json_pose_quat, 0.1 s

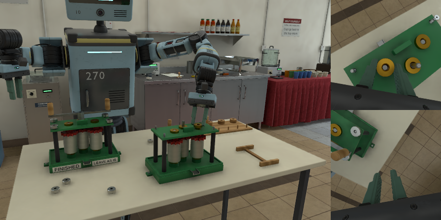R 348 -392 318, 0 0 -100, 70 -71 0, 20. L 587 272 204, 36 -36 -86, -71 -70 -1, 34. Base. Camera 1473 -272 540, -88 39 -27, 40 91 1
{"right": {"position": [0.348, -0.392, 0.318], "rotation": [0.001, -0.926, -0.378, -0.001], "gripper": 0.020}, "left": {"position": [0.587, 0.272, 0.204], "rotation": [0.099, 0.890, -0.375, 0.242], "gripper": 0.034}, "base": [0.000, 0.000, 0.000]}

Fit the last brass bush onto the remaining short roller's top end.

{"right": {"position": [0.349, -0.392, 0.317]}, "left": {"position": [0.587, 0.272, 0.193], "rotation": [0.099, 0.890, -0.375, 0.238], "gripper": 0.024}}
